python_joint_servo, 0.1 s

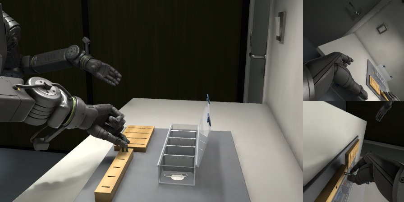R joints 77 66 -100 122 19 -23 -6, 532 -169 49, 82 -7 -57, 8 100 -1, 0, tips 12 30 105, 13 49 106, 5 37 63, -8 34 55, -18 33 50. L joints -41 49 37 132 97 -38 68, 400 286 128, 34 -94 -8, -85 -34 41, 81, tips 13 10 103, 18 -89 104, 3 -89 105, -11 -90 102, -24 -88 86. Torso joints 686. Base. Camera 641 -791 302, -7 97 -25, 100 7 -1
right.servo_j([1.349, 1.145, -1.745, 2.121, 0.339, -0.395, -0.096])
right.gripper.move(0.000)
right.move_thumb(0.012, 0.030, 0.105)
right.move_index(0.013, 0.049, 0.106)
right.move_middle(0.005, 0.037, 0.063)
right.move_ring(-0.008, 0.034, 0.055)
right.move_little(-0.018, 0.033, 0.050)
left.servo_j([-0.708, 0.851, 0.647, 2.301, 1.698, -0.655, 1.190])
left.gripper.move(0.081)
left.move_thumb(0.013, 0.010, 0.103)
left.move_index(0.018, -0.089, 0.104)
left.move_middle(0.003, -0.089, 0.105)
left.move_ring(-0.011, -0.090, 0.102)
left.move_little(-0.024, -0.088, 0.086)
torso.move(0.686)
base.move(0.000, 0.000, 0.000)

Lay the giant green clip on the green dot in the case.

right.servo_j([1.350, 1.145, -1.746, 2.121, 0.339, -0.395, -0.097])
right.move_thumb(0.012, 0.035, 0.104)
right.move_index(0.014, 0.043, 0.105)
right.move_middle(0.005, 0.037, 0.062)
right.move_little(-0.017, 0.033, 0.049)
